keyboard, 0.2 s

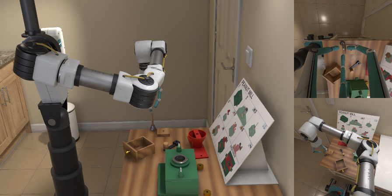R -19 649 1392, 6 100 6, 85 -2 -53, 31, tips 0 -22 200, 19 11 199, -19 11 199. Camera 779, -2 40 92, 100 6 0

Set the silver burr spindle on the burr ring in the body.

> d2 f17 w2 k1 j2
